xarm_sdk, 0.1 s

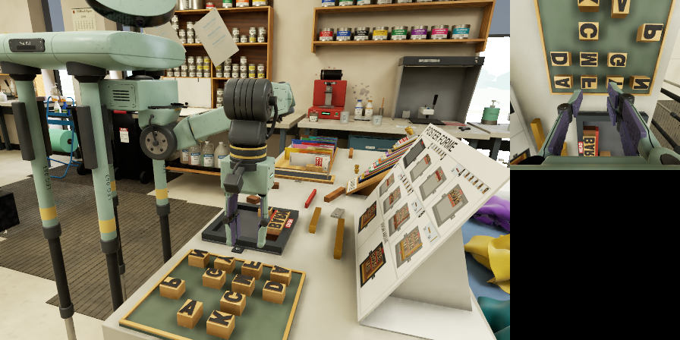R 614 -323 80, 0 1 -100, -100 -1 0, 41. Base. Camera 787 -818 365, -29 91 -29, 95 31 2
arm.set_servo_cartesian([614.3, -323.0, 79.8, 179.7, 0.4, -89.3])
arm.set_gripper_position(293)
base.move(0.0, 0.0, 0.0)

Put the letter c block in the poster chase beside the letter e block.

arm.set_servo_cartesian([624.6, -384.8, 77.6, 180.2, 0.0, -89.3])
